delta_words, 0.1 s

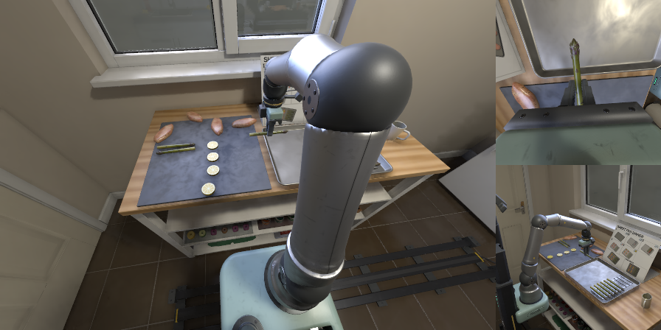R 85 426 522, 0 100 0, 15 0 -99, 13. Base. Head -8 51. Camera 518, 0 77 63, 100 0 0

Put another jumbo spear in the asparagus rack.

R right 53 away 8 tipaway 0 close 3 E500500
